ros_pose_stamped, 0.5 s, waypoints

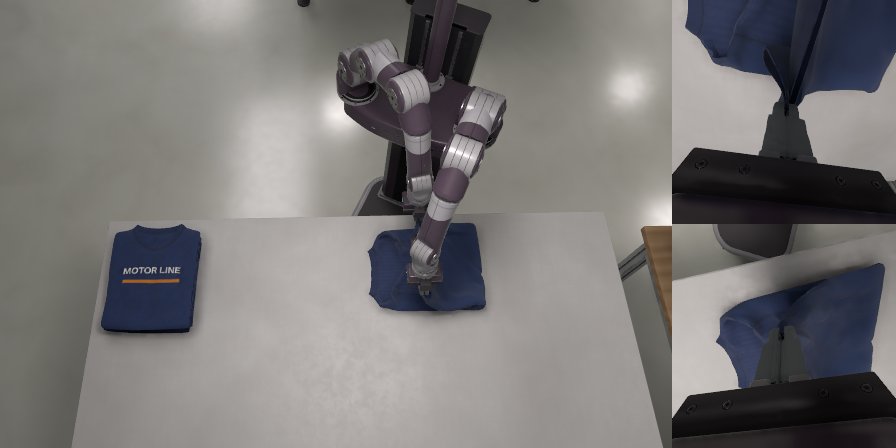R 290 126 162, -5 9 -99, -43 90 10, 4. L 507 231 165, 7 16 -99, -43 90 11, 3. Base. Camera 1096 236 1732, -39 -19 -90, -43 90 -1
right_pose: {position: {x: 0.2899, y: 0.1258, z: 0.1617}, orientation: {x: 0.221, y: -0.974, z: -0.048, w: 0.014}}
right_gripper: {position: 0.0043}
left_pose: {position: {x: 0.5073, y: 0.2305, z: 0.1646}, orientation: {x: -0.218, y: 0.972, z: 0.068, w: 0.053}}
left_gripper: {position: 0.0033}
base: {forward: 0.0000, left: 0.0000, turn_left: 0.000}

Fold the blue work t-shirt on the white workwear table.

right_pose: {position: {x: 0.3021, y: 0.0998, z: 0.1301}, orientation: {x: 0.224, y: -0.970, z: -0.093, w: 0.023}}
right_gripper: {position: 0.0000}
left_pose: {position: {x: 0.5203, y: 0.2067, z: 0.1322}, orientation: {x: -0.215, y: 0.968, z: 0.114, w: 0.056}}
left_gripper: {position: 0.0000}
base: {forward: 0.0001, left: -0.0002, turn_left: 0.000}
